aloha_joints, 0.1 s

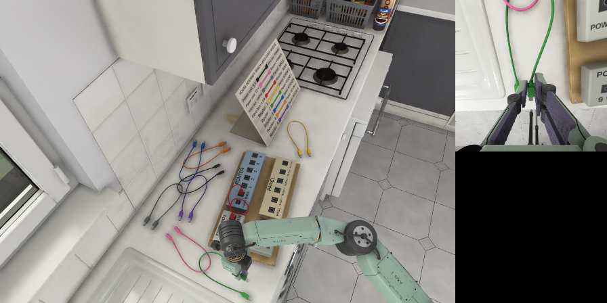R joints 39 111 -89 65 -67 102 41, 818 -40 74, -8 6 -100, -23 -97 -4, 12. Torso joints 610. Base. Camera 672 301 1197, 24 -57 -79, -94 -33 -6
[0.685, 1.930, -1.546, 1.129, -1.162, 1.788, 0.722, 0.10, 0.610, 0.000, 0.000, 0.000]

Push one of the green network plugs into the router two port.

[0.689, 1.981, -1.511, 1.109, -1.239, 1.676, 0.675, 0.00, 0.610, 0.000, 0.000, 0.000]
